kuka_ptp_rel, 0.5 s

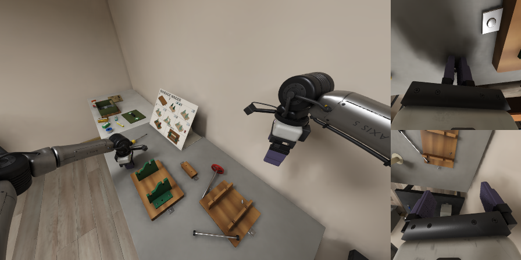R joints 114 12 -96 66 -69 97 -34, 592 -31 334, 1 1 -100, 100 -2 1, 94. L joints 98 75 -120 83 -85 68 -40, 469 586 12, 0 0 -100, -73 -69 0, 10. Torso joints 306. Base. Head 29 37. Camera 236 42 610, 70 38 -60, 48 -88 0

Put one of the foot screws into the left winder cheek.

L: PTP_REL {A1 2.22, A2 1.36, A3 2.81, A4 -0.08, A5 4.28, A6 4.66, A7 -5.07}
L: GRIP(8.6)
